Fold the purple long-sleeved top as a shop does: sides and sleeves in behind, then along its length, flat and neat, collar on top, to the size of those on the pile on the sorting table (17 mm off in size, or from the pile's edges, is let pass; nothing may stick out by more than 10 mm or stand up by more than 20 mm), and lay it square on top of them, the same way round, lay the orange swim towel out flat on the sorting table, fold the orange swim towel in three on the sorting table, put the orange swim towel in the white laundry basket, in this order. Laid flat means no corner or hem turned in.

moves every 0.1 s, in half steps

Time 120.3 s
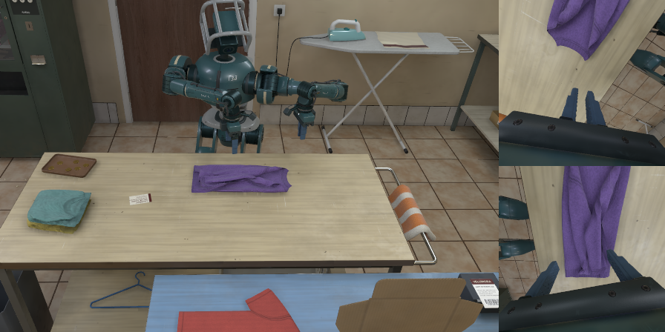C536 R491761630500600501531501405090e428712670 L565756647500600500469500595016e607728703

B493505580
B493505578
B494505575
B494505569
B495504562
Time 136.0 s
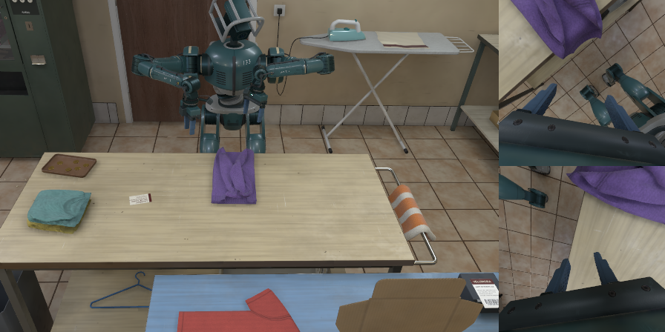C536 R440767666492600496550500414045e385711717 L510769705487599489435500576090e591707727

B459502499
B467502499
B483501499
hold
hold
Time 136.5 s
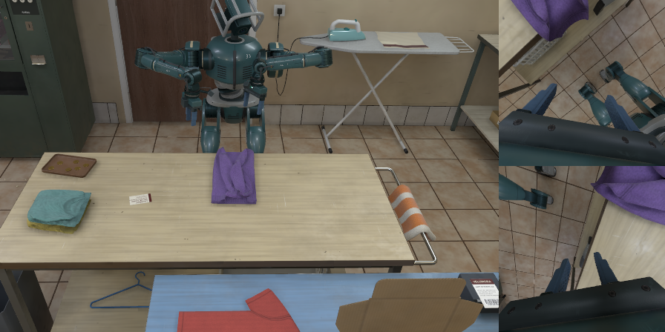C536 R440766683492600495550500414045e385711731 L510768722487598488436500576090e591707740

hold
hold
hold
hold
R506504504494502496540 L504504494495504498510
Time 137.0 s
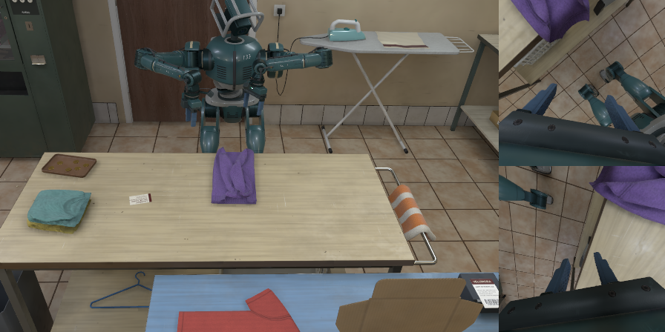C536 R440766682492600496550500413045e385711731 L510769720487598489436500576090e591707740

R512506508490506492540 L507506486488510497500
R518510511483510488540 L508510479481516493500
R524514515477512484540 L510514474476520491500
R525516517477512482532 L511518471474524490500
R527516516477512482500 L511518471472524491500
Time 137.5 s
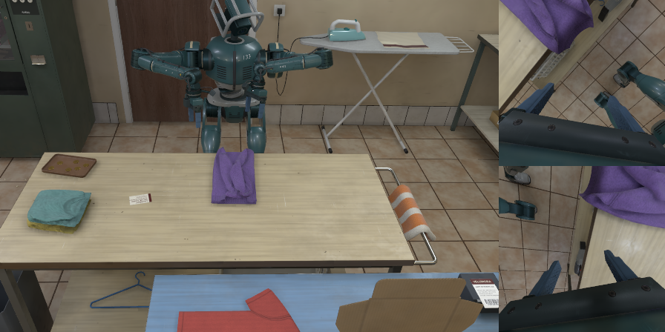C536 R445769685502598480542481411086e379713735 L512772715490596473448518584100e591708740

R526516514477512482500 L509518472472522491500
R526518514476512480500 L506518473472522491500
R525520513476512480500 L504518474472524491500
R525520513477512482500 L504518474472524491500
R525520511477512482500 L503520477474522490500e500508496
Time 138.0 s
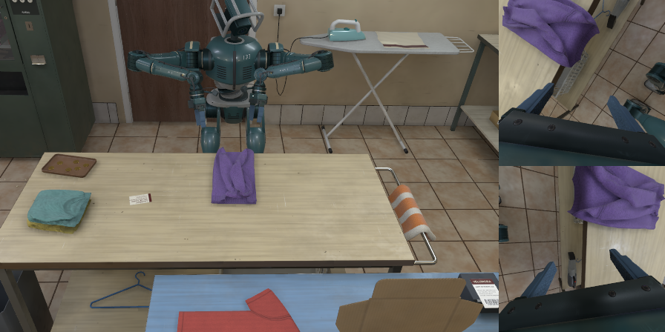C536 R452774689514589458526455414100e374717738 L514777708489587452469543585100e592711739

R525520511477512482500 L501520478474522490500e498508495
R524522509477512482500 L500520480472524491500
R526522508474512481500 L500520480472524491500
R526522508474512481500e506526489 L501520482474522490500
R523522507475510483500 L499522483472520491500
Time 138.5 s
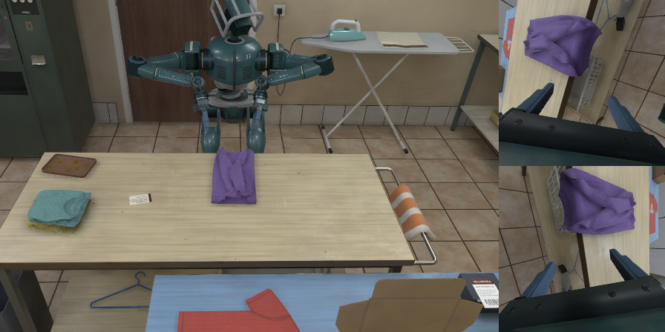C536 R458780691522574437508434425100e374724737 L514782702484574435491565576100e593715738

R522522505471506489500 L499522483468514492500
R524524505466502493500 L499520483465506496500
R523524503463500497500 L494520483462500499500
R523526503463500497500 L491520484462500499500
R521526504462500498500 L489520485462500499500
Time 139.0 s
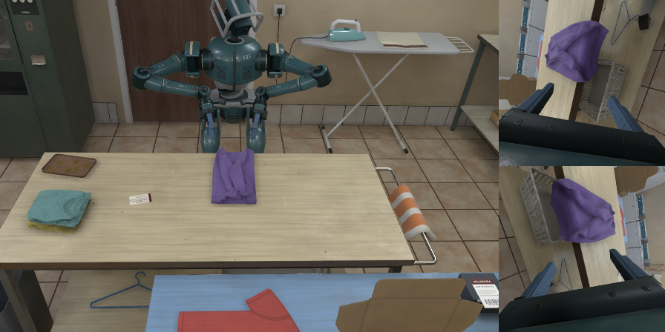C536 R464786692524551418502415448100e380737730 L513788698483551416498585552100e589728732

R521528504462500498500 L489522485462500498500
R523528503462502498500e547564477 L486522489462500498500e474578481
R523528503464500499500e548558480 L485522491464500499500e480584494
R519524503469500499500e538548487 L489520494470500501500e485572500
R512518503478500499500e528536494 L491514495478500499500e487550501
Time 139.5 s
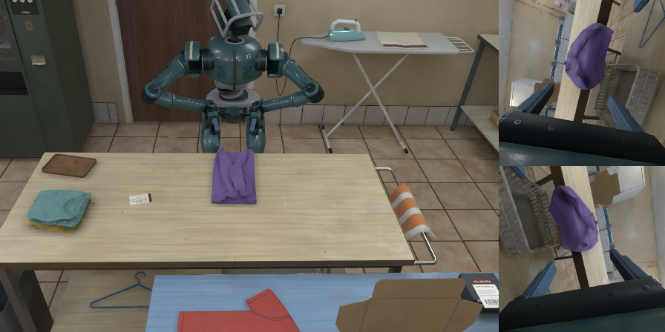C536 R470793693524522406501403478100e390752725 L510794695483522404499597523100e583747729

R508510503488500499500e516522497 L495506498488500499500
R503504501e506508499
L500500500
hold
hold
hold
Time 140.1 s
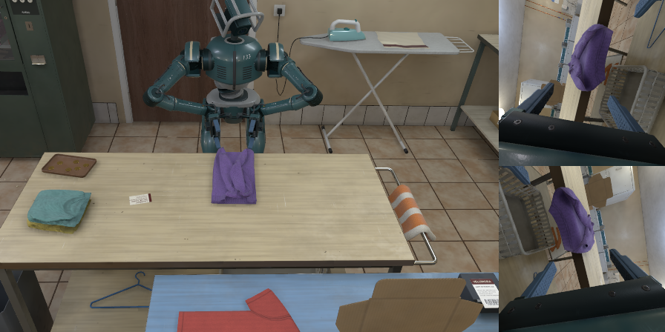C536 R471795694525517405500402483100e392755725 L509794695483517403500598518100e582750729

R500504496498500501510 L500508496498500501510
R500512491496500500500 L500516491496500500500e506522508
R502520484496500500500 L500526485494502501500e509536516
R502522479493500499500 L499528478493500499500e507540516
R503518472493500499500 L498524472493500499500e505536515
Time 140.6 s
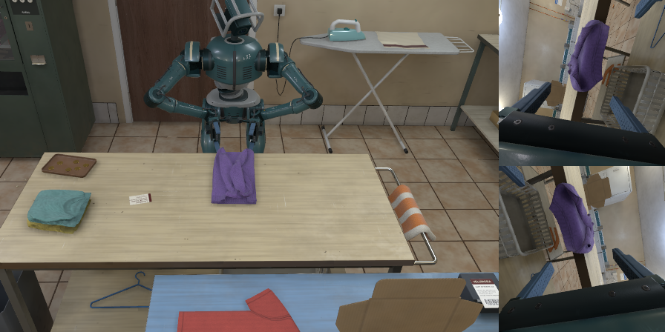C536 R471798691524513404500401486110e393757725 L509799692483513402500599514110e583756731

R504512465494500501500 L498518466494500501500
R509506461 L498512461
R511502460 L494506459
R511500460e509488491 L492502458
R511500460e512492492 L491502460
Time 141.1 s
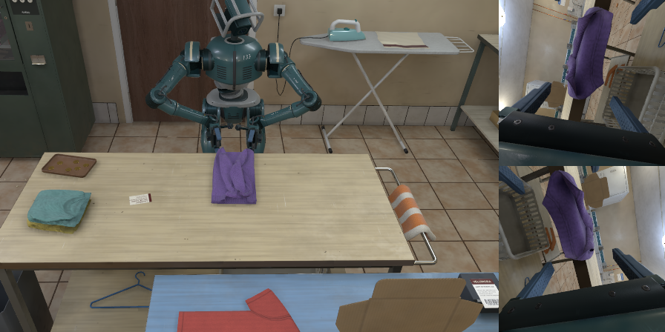C536 R473800681524511404501401489110e396756723 L508802682483510402499599511110e582758731

R510500469e510494493 L492500468
R508502479e508494494 L496500477
R504500489 L497500488
R500500496
L500500500
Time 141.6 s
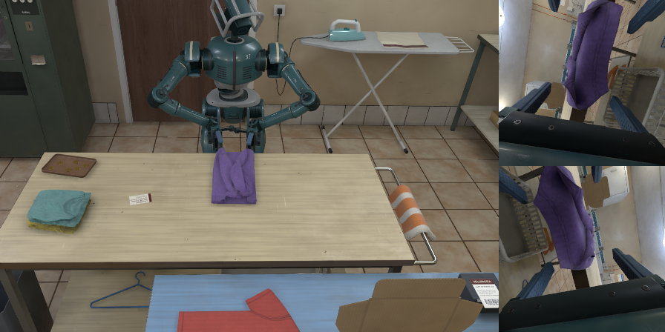C536 R474800675524511404501401489110e398755722 L507802677483511402499599511110e580758730

hold
R500500500499500498460 L500498500500500500460
R500498500499500498460 L500494500499500498460
R500496500500500500460 L500490500499500498460
R500496500500500500460 L500486500500500500460
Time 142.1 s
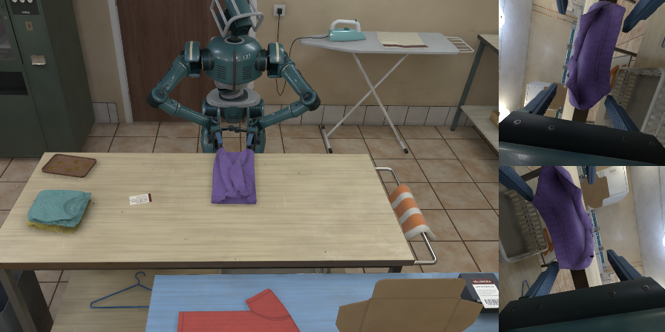C536 R474800675524510404500401489086e397755722 L507801677483511402500599511085e580757730

R500496500500500500460 L500486500500500500460
R499496503500500500460 L501488502500500500460
R499492503500500500460 L500490504500500500460
R500492504500500500460 L501492506500500500460
R500494504500500500460 L501494506500500500460
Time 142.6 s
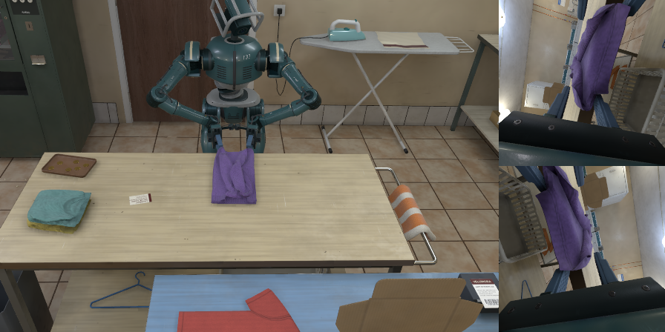C536 R474798676524510404500401489041e397754722 L507798678483511402500599511040e582756730

R501498506500500500460 L501496506500500500460
R501498506500500500464 L499498507500500500465
L499498507
R499500503
R499500503 L499500503
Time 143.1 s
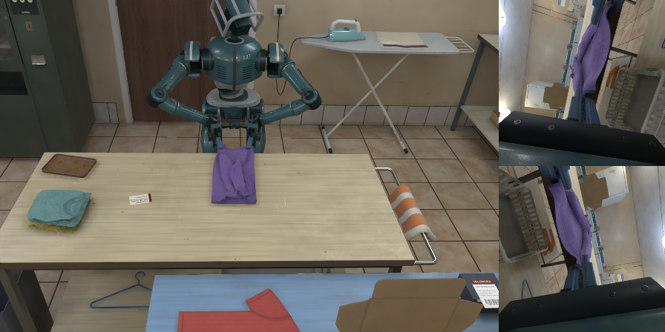C536 R474798677524510404500401489004e397754722 L507797679483511402500599511004e582756731

hold
hold
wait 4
R499492503505500502500 L501494502504500500500
R500484504512500501500 L502486504512500501500e510476498
R500472509520500500500 L501474506521500502500
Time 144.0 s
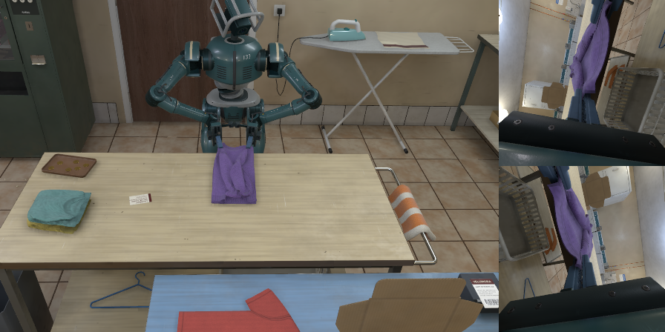C536 R474797678524513404501401487004e395753722 L507797679483513402500599513004e583754730

R500466509525500502500 L501468506527500501500
R500464509528500503500e482450499 L499464507529500500500
R500464509529498502500e483444501 L499464507529500500500
R500464509529500500500 L501464506529500500500
R500464509529500500500 L499464507529500502500
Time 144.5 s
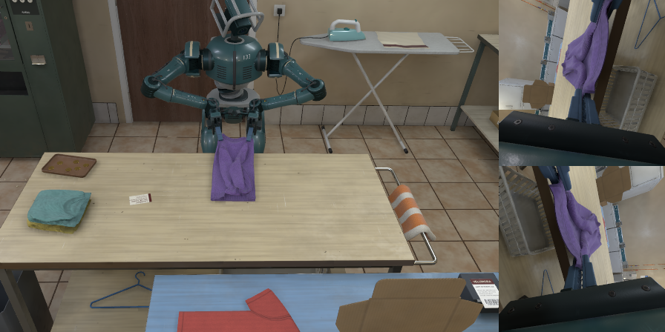C536 R474787680524537410501408462004e391740723 L506787681483538409499592538003e587742731

R500466509529500502500 L500464509529500502500
R499464507529500502500 L500466509529500502500
R501466506529500502500 L501466506529500500500
R501466506529500502500 L500466504529500500500e502448505
R500466504529500502500e495450509 L500466504529500502500e503448507
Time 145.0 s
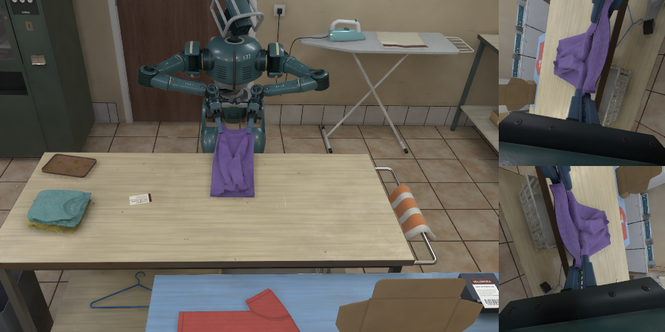C536 R474778682523560423502421439004e388728724 L506778683482559422498580561003e589729732

R499466503529500502500e495452509 L501466502529500502500
R499466498529500502500e495458509 L501466497531500501500
R499468494529500502500e501464506 L501468493530500499500
R500468489529500500500 L500468491529500500500
R501468488529500500500 L500468489529500502500
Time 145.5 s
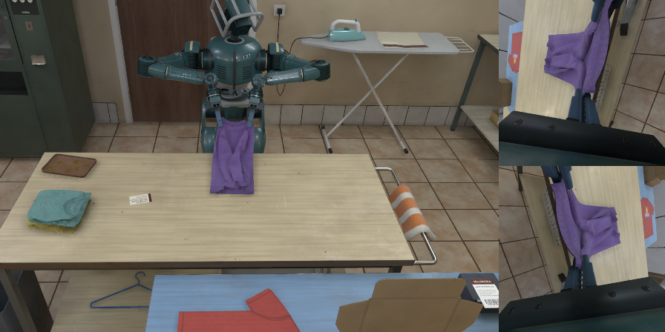C536 R474770681523576439503437422004e388718726 L507770682482576438498563578003e589719734

R502470486529500502500 L501470487529500502500
R502472486529500502500 L502472484529500502500
R501474482529500502500 L501474482529500500500
R500476480529500502500 L500476480529500500500
R500478476529500500500 L500478476529498500500
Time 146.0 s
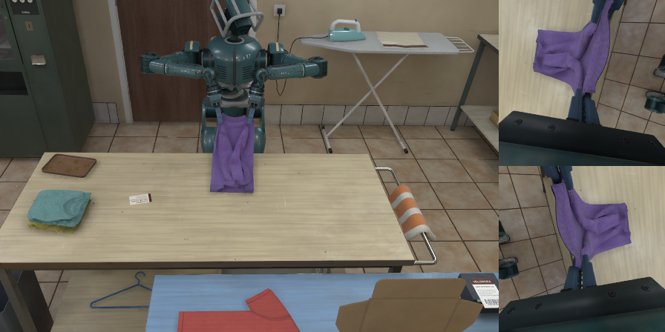C536 R474761676522591464504462408004e393714724 L507761678481590462497538592003e584715731

R504480474529500500500 L501480473529498500500
R503484477522500501500 L500484476522500501500
R501488482516500502500 L501490482516500502500
R500494489 L500494491
L501496497503500501500
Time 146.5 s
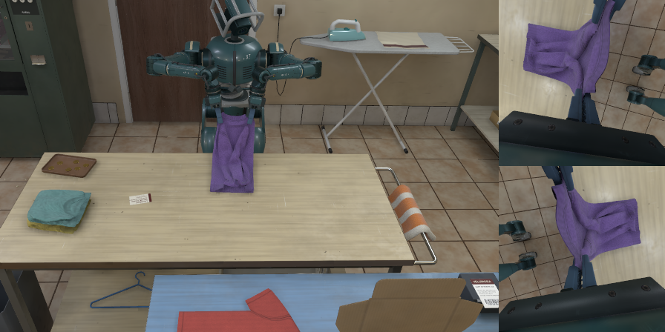C536 R475758671522596480504479402004e400714721 L507758672480596478496521598003e578715728

R500500500
R500500500502500499500
hold
hold
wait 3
R499500503 B501500500
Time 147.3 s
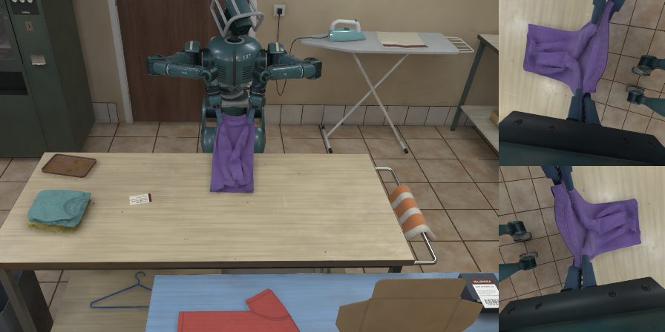C536 R475758671522596481504479402004e400714721 L507757672480596479496521598003e578715728

R500500504 L499500503
R500500504 L500500504 B502500500
R499498507 L499500507 B503500500
R500498509 L500500509 B505500500
R500500509e495494504 L500500511502500499500 B506500500
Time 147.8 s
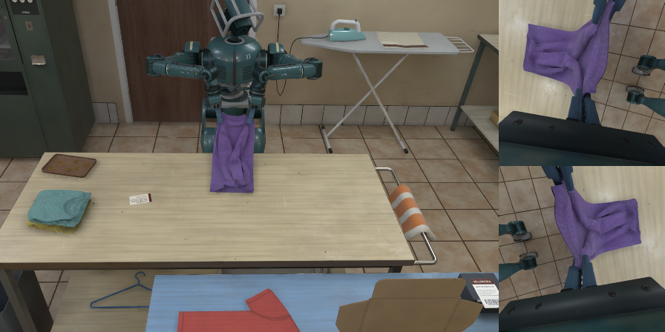C536 R475757671522596480504479402004e399714720 L507757672480596479496521598003e578715727

R499500512e494488507 L501500513 B507500500
R498500514e494494505 L499500513 B507500500
R499500518 L498500516 B508500500
R499500518 L497500519 B509500500
R499500518 L498500521e510492508 B510500499
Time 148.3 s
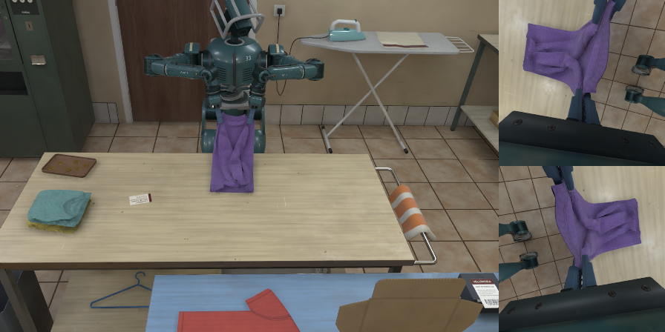C536 R475758671522596481504479402004e397713717 L507757672480596479496521598003e580715724

R498500521 L498500521 B511500499
R498500525 L499500522 B512500500
R498500525 L500500524 B513500500
R500500524 L501500526 B513500500
R499500527 L499500527 B514500500
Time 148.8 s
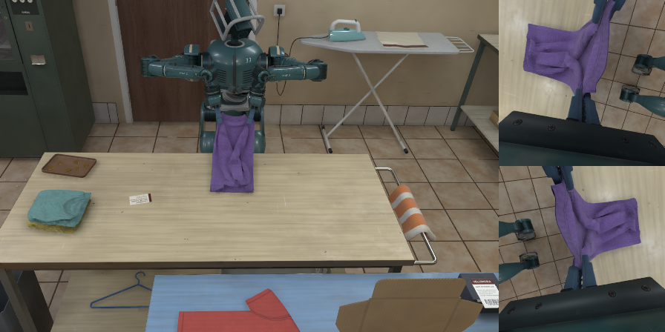C536 R474758671522596480504479402004e395713713 L507757672480596479496521598003e583714719

R498500529 L499500527 B515500500
R498500529 L498500529 B515500499
R498500529 L498500529 B516500499
R499500531 L499500531 B516500500
R499500531 L499500531 B517500500
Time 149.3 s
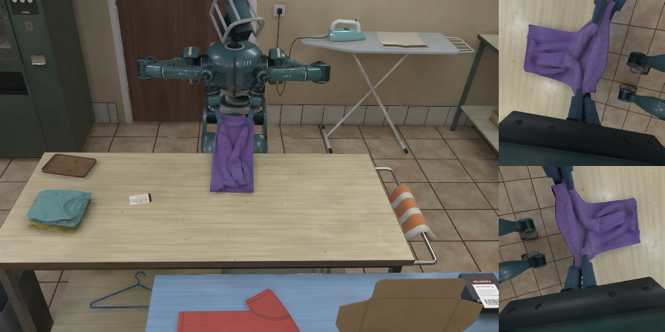C536 R474757670522596480504479402004e392712706 L506757671480596479496521598003e586713713

R497500532e491492509 L500502533 B517500500
R498500534e492488510 L498500534 B517500500
R498500534e493492508 L498500534e509490509 B517500500
R498500534 L500500533 B518500499
R498500534 L500500533 B518500499
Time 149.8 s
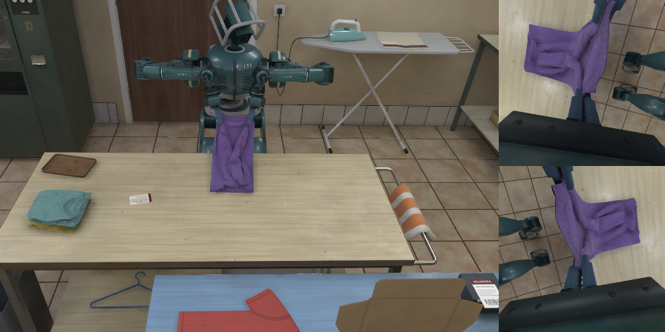C536 R474757670522596480504479402004e390710700 L506757671480596479496521598003e588712706

R498502534 L498502534 B518500500
R498500534 L499500536 B518500500
R498500534 L499500536 B518500500
R498500534 L498500534 B517500499
R498500534 L500500533 B517500499
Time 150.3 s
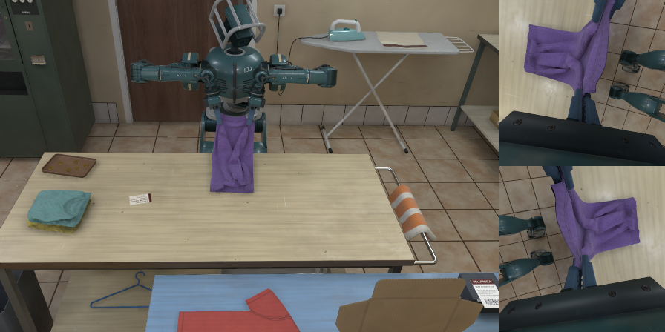C536 R474758669522596480503479402004e388710692 L506758671480596479497521598003e590711698

R498500534 L500500533 B517501500
R499500531 L499500531 B517501500
R499500531 L499500531 B517500500
R499500531501500502500e499488507 L499500531e503488507 B516500499
R498500529 L498500529 B515500500
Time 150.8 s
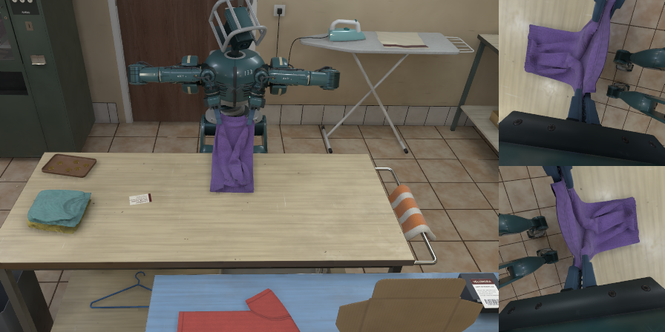C536 R474758669522596481503479402004e387708685 L506758670480596479497521598003e592710690

R500500529 L500500529 B515500500
R498500529 L499500527 B515500500
R498500525 L498500525 B514500499
R498500525 L498500525 B513500499
R500500524 L500500524 B512500500
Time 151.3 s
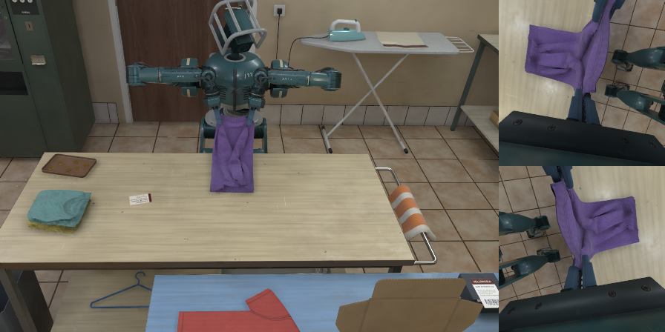C536 R474757669521596481503479402004e387707678 L506757670480596479497520598003e592708683

R499500522 L499500522 B511500500
R498500521 L498500521 B510500500
R497500519 L498500521 B510500500
R498500516 L499500518 B509500500
R500500515 L499500513 B508500500
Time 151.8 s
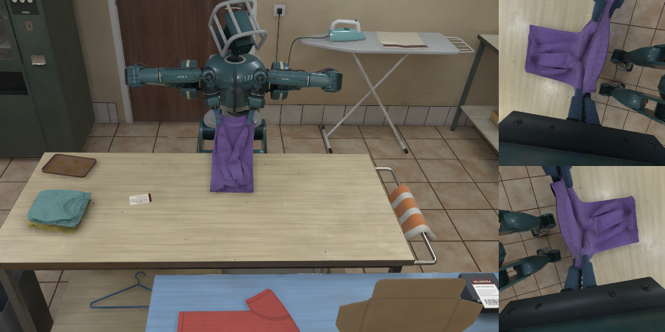C536 R474757669521596480503479402004e387706673 L506757670480596479497520598003e592707678

R499500513 L499500513 B507500500
R499500512 L499500513 B506500500
R500500509 L500500509 B505500500
R500500509 L499500507500500500500 B504500500
B503500500
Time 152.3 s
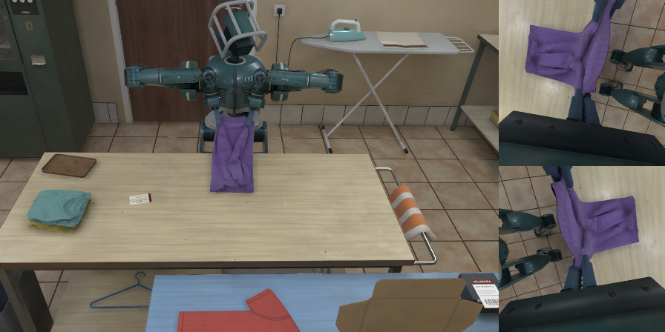C536 R474758668521596481503480402004e388705671 L506757669480596479497520598003e592706675

R499500503 L500500504
hold
R501500502
hold
R500500500
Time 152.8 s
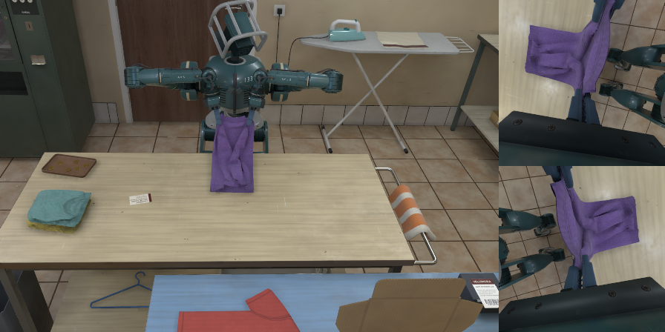C536 R474758668521596481503480402004e388705670 L506757670480596479497521598003e592706675

hold
hold
hold
R500498491504500500500 L500500491504500500500
R502498479509500500500 L500498480509500500500
R501498469515500500500 L501498469515500500500
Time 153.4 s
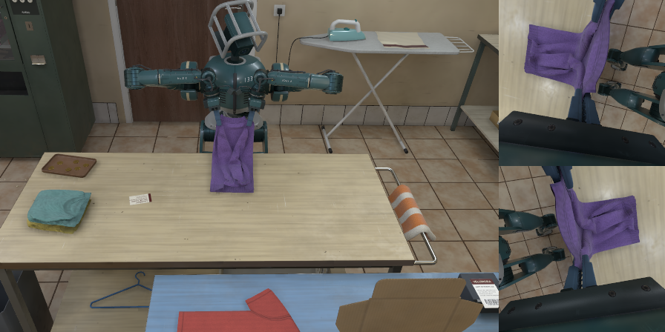C536 R474757667521596483503482402004e388706670 L506757668480596482497518598003e592707675

R502498460518500501500 L502498462518500501500
R502496455521500502500 L503496457521498502500
R502498455521500502500 L504498454521498502500
R504498456520500500500 L502500455520500500500
R502500455520500500500 L500500456520500500500
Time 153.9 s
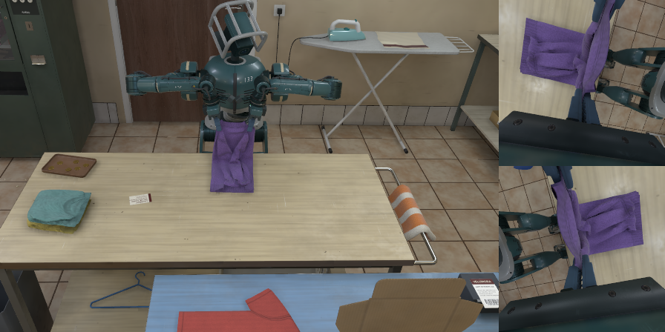C536 R474757654521598503503502400004e389711666 L507757655479598501497498600003e591712672

R502502455518500501500 L502502455518500501500
R502506455516500502500e519508485 L502506455516500502500
R504512456514500502500 L502512455513500501500
R503516457513500501500 L503516457513500501500e483508486
R503520457513500501500 L501520458513500501500
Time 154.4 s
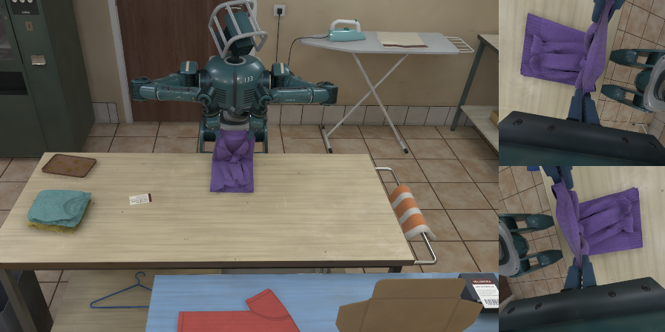C536 R475760642520597517504516401004e394715662 L507760644479596515497484599003e587716667

R502522460513500501500 L502520460513498501500
R502524462515500500500 L502524460513498501500
R502524462515500500500 L502526460513500501500
R502526462513500501500 L501526462513500501500
R502528462513500501500 L501528464515500500500
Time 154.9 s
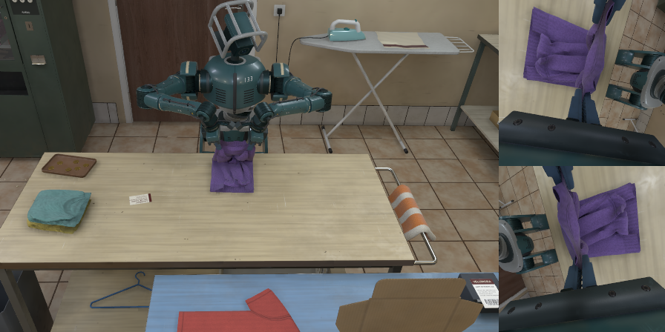C536 R475766632520594529504529404004e401720657 L507766633478594527496471596003e581721663

R503530463513500501500 L501530464513500501500
R502530466513500501500 L501532464513500501500
R501532469512500501500e535516484 L503534468513500501500
R502536471512500501500e535516486 L502534471513500501500
R502538471513500501500 L500536471512500501500
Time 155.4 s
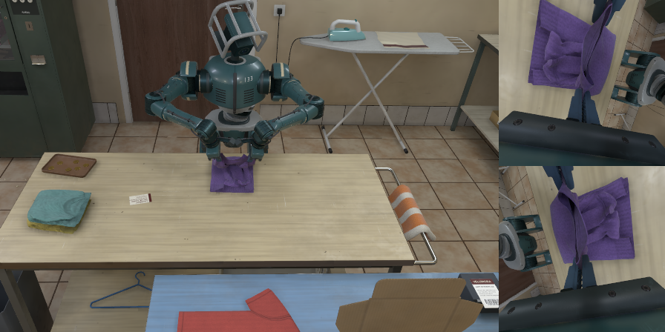C536 R476775624519590540504540409004e410726653 L508775625478589539497459591003e573727658

R501540473513500501500 L499540474512500501500
R501540478513502501500 L501542478513500499500
R502542479512502501500 L500542480513500499500
R501544482512500501500 L501544482513500501500
R502544484512500501500 L500544485512500501500
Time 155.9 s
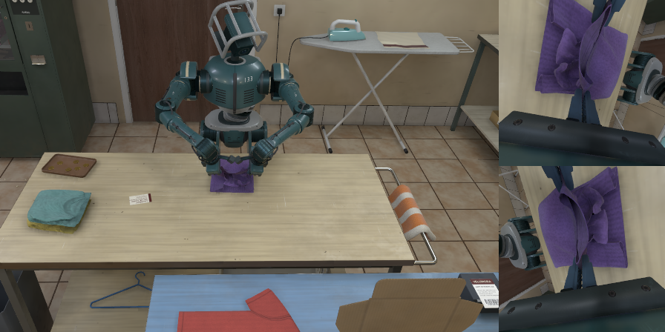C536 R476786618519584550503551414004e420734650 L508786619477584549497449586003e563735655

R501538488509500500500 L500536489509500500500e470516496
R499526494506500499500 L499526494506500499500
R499512498 L501514497
hold
hold
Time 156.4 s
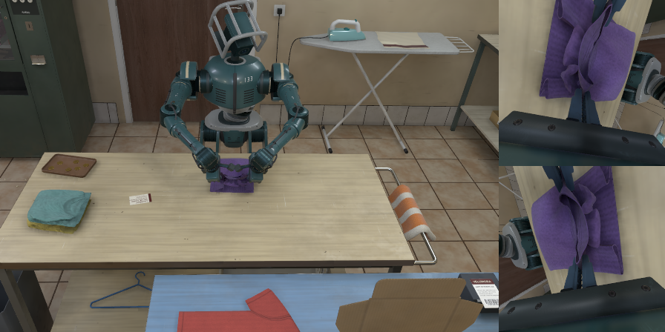C536 R476791617519582554503554416004e424738650 L508791618477582553497446584003e557738654

R500500500
hold
hold
R501500493503500501500 L501498493
R501500488 L501498487
R500502491 L500500489
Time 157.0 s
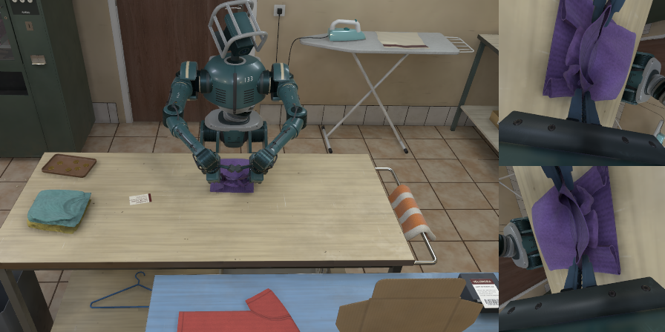C536 R476791615519582554503555417004e427738650 L508791616477582552497446584003e556738654

R500500496
hold
hold
hold
R500500500500500500518 L500500500500500500519
hold
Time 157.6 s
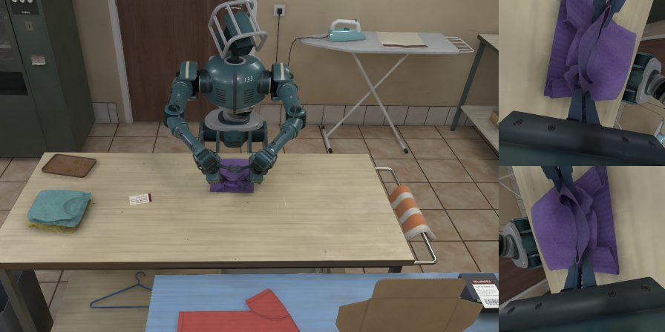C536 R476791615519582554503555416006e428738650 L508791616478582552497446584003e555738654

hold
hold
hold
hold
hold
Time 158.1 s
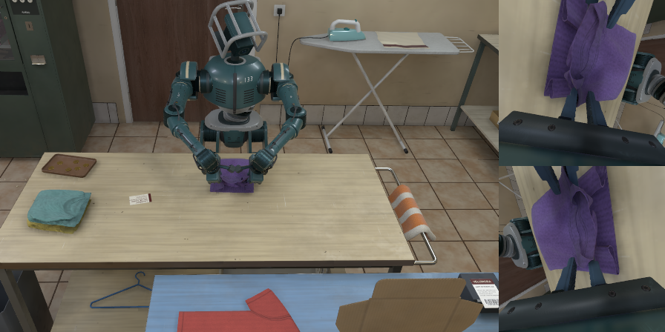C536 R476791615519582554503555416022e428738650 L508791616478582552497446584022e555738654

hold
hold
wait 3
R499500494497500499500 L499500494
R500500485496500500500 L500500485497500499500
R502500475494500501500 L500500476494500501500
